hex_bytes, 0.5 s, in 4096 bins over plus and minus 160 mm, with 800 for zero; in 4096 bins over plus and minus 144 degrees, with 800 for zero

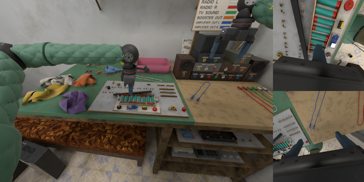R 436 145 500, 0 100 0, 98 0 -21, 110. L -33 333 463, 0 100 0, -8 0 -100, 0. Base. Camera 1232, 0 57 82, 100 0 0

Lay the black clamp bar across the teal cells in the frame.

7FA8027FD80080080000080D6F77E77B98067C7BA28018007FF
